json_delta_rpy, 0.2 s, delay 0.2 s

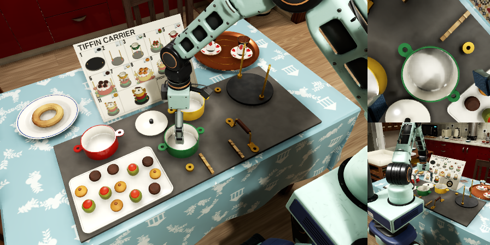R 490 245 122, 1 -1 -100, -87 49 -1, 138. Base. Camera -50 495 829, 58 -28 -76, -46 -89 -2

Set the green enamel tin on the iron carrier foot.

{"arm": {"position": {"x": 0.4, "y": 0.5, "z": -0.5}}}
